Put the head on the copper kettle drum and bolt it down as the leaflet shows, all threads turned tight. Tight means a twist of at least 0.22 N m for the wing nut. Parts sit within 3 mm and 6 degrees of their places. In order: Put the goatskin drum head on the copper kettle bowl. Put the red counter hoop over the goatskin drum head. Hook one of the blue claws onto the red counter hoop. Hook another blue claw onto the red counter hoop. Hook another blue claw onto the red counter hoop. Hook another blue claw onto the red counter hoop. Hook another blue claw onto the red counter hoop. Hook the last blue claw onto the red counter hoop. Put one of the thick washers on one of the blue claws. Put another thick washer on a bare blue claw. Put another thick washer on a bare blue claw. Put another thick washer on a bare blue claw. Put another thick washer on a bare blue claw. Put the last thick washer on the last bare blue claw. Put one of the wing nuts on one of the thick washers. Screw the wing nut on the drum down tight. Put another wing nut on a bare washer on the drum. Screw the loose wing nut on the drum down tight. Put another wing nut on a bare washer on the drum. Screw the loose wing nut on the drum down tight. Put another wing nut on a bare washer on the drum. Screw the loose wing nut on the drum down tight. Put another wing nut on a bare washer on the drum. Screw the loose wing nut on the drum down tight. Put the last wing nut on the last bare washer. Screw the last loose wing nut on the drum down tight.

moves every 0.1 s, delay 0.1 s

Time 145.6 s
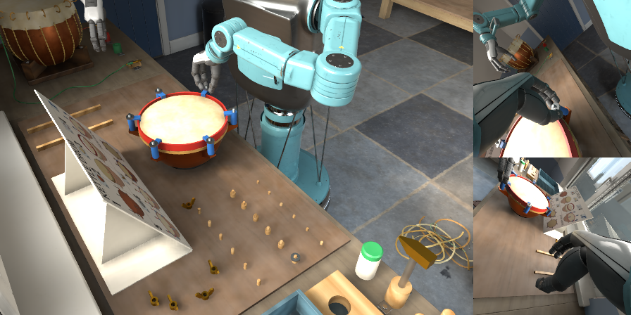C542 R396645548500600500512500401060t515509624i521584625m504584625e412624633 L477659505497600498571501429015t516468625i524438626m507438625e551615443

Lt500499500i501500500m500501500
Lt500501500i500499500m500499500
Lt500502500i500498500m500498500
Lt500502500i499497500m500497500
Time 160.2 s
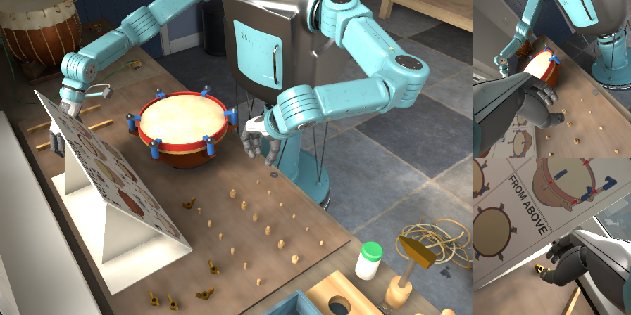C542 R387684468500600500450500413026t515526624i523568625m506567625e425636556 L513657429500600500565500424028t515475624i524431625m506432625e585617444

Lt501529500i496469499m500523461
Lt500528497i493475497m501515459
Lt500519496i494485496m501505472
Lm500501490
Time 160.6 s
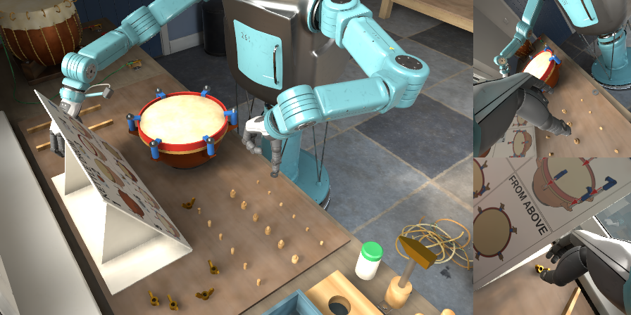C542 R387684468500600500450500413026t515526624i523568625m506567625e425636556 L513657429500600500565500424059t515502625i520401626m506456588e585617444

Lm500500495
hold
hold
L503507507500501500500t500492502i499507502
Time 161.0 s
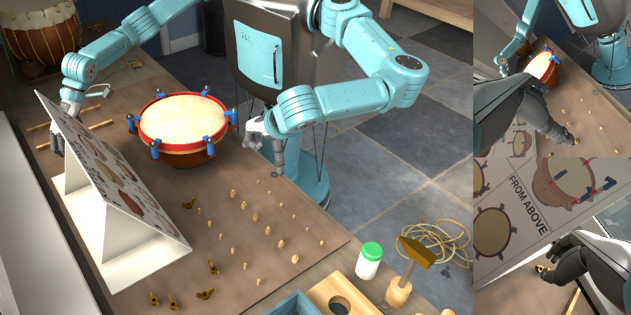C542 R387684468500600500450500413026t515526624i523568625m506567625e425636556 L513657429500600500565500424072t515512623i516395624m506456575e585617444

L506517516t500486502i499514502
L510527526500502500500t501484500i500517497e520504507
L513533532500503500500t500487495i500512495e523503509
L514537535500504500500t500489488i500510487
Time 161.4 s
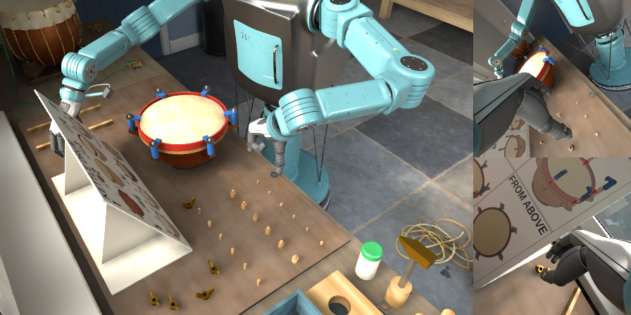C542 R387684468500600500450500413026t515526624i523568625m506567625e425636556 L515664435500600500564500423053t515500624i515409625m506456574e591618446

L514539536501505500500t500489484i501511485
L512537531501504501500t500491487i501510488
L509533523500503501500t501489492i501510494
L506527514500502500500t500498499i500498501
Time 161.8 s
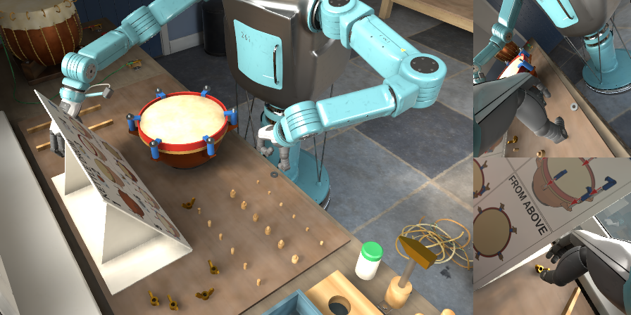C542 R387684468500600500450500413026t515526624i523568625m506567625e426636556 L521679449500600500559500419030t516485609i516423609m506456574e599621450

L503520506t500496499i500502499m500500497
L500511502t500497499i500503499m500500501
L500504500t501496499i501505499m500500501
hold
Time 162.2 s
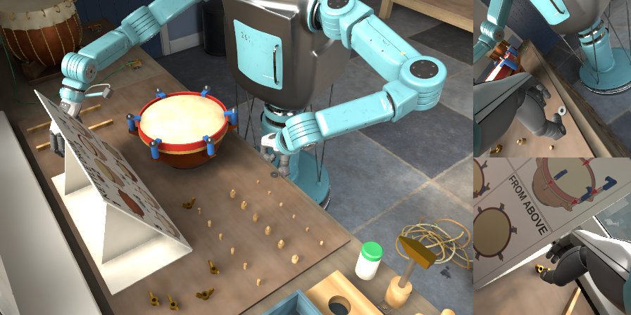C542 R387684468500600500450500413026t515526624i523568625m506567625e425636556 L523688453500600500557500418023t516479607i516427607m506456573e600623450

Li500500501
L500500500t500501499i500502499m500500499
L500504500t500499500i500501500m500501500
L501512500t500500499i500503499m500500499
L501517500t500499500i500499500m500500501
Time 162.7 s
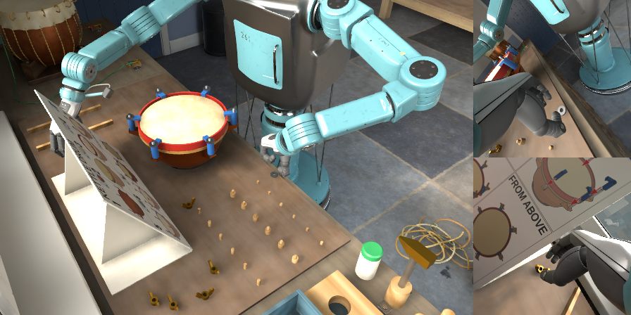C542 R387684468500600500450500413026t515526624i523568625m506567625e426636556 L523689453500600500557500418019t517477606i517430607m506456574e600623450

L501517500i500499500
L501513500
L500509500
L500505500
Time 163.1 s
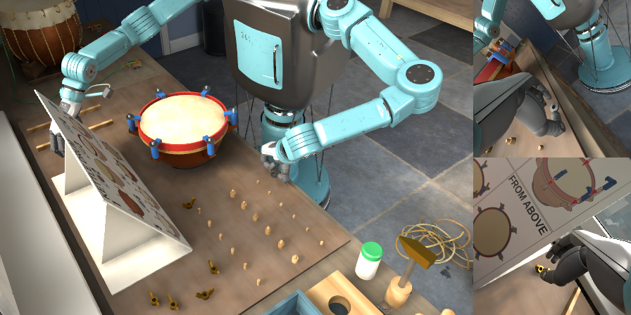C542 R387684468500600500450500413026t515526624i523568625m506567625e425636556 L524695453500600500557500418018t517476606i517430607m506457575e599625450

L500502500
hold
Lt500500501
hold
Lt501498501i500502501
Lt501492500i501507501
Lt501488500i501511501
